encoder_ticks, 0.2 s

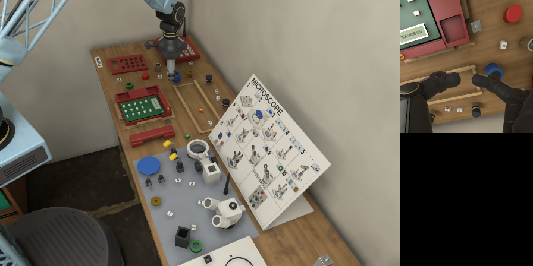R joints 2 46 10 94 -11 42 -36, 775 58 90, -1 0 -100, 65 76 -1, 18, tips 0 -22 158, 30 125 157, 0 20 160, -30 122 159. Torso joints 493. Base. Camera 21 -802 933, 51 46 -72, 70 -71 5
2074,2575,2162,3112,1922,2525,1636,18,0,-22,158,30,125,157,0,20,160,-30,122,159,493,0,0,2048

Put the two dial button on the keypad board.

2096,2608,2215,3052,1866,2556,1471,18,0,-22,158,30,125,156,0,20,160,-30,126,156,493,0,0,2048
